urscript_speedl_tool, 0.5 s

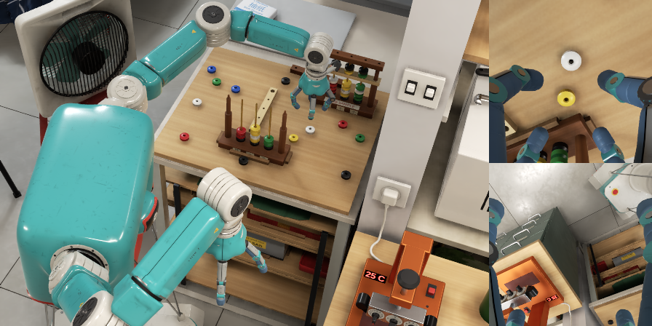R -9 1152 736, 0 100 0, 6 0 100, 126, tips 0 -73 123, 72 0 123, 0 72 123, -72 0 123. L 228 1474 1481, 0 100 0, 100 0 -7, 62, tips 0 38 123, 38 0 123, 0 -38 123, -38 0 123. Base. Camera 2349, 2 76 65, 100 -3 0

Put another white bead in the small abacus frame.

speedl(in_tool([0.000, 0.000, 0.000, 0.00, 0.00, 0.00]), a=5) # right
rq_move(0) # right
set_thumb([0.000, 0.000, 0.000]) # right
set_index([0.000, 0.000, 0.000]) # right
set_middle([0.000, 0.000, 0.000]) # right
set_ring([0.000, 0.000, 0.000]) # right
speedl(in_tool([0.013, 0.015, 0.063, 0.01, 0.00, 0.05]), a=5) # left
rq_move(130) # left
set_thumb([0.000, 0.000, 0.000]) # left
set_index([0.000, 0.000, 0.000]) # left
set_middle([0.000, 0.000, 0.000]) # left
set_ring([0.000, 0.000, 0.000]) # left
set_base([0.000, 0.000, 0.000])
